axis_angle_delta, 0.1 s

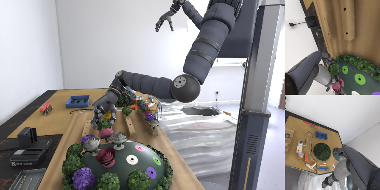R 456 -393 604, 0 0 -100, 100 0 0, 96, tips 15 -12 123, 21 106 124, 4 106 125, -13 107 122, -28 104 102. L 454 431 179, -44 72 -55, -88 -20 44, 37, tips 15 -19 124, 23 -72 125, 6 -72 125, -10 -42 56, -22 -41 51. Base. Camera 71 1004 471, 36 -90 -24, -93 -37 1

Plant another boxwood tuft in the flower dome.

left position: -0.3 0.3 -0.6; gripper: 2.2; thumb: 0.1 -0.9 -0.2; index: -0.1 0.5 -0.1; middle: 0.0 0.5 -0.1; ring: 0.0 0.0 0.0; little: 0.1 0.0 0.0
